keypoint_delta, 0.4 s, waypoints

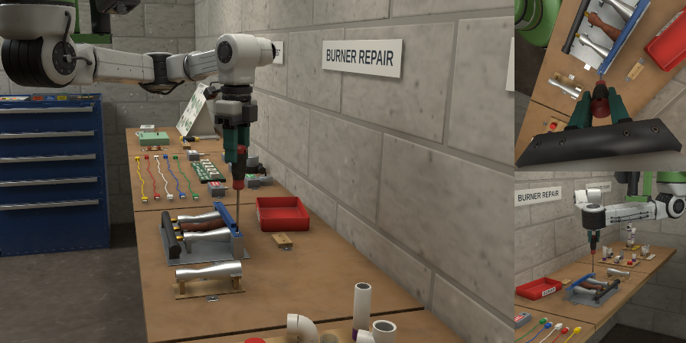R -44 237 1137, 0 100 0, 55 1 83, 31. Base. Camera 481, 0 23 97, 100 -1 0

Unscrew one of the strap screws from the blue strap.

R501500502509500541493500457 B500500500
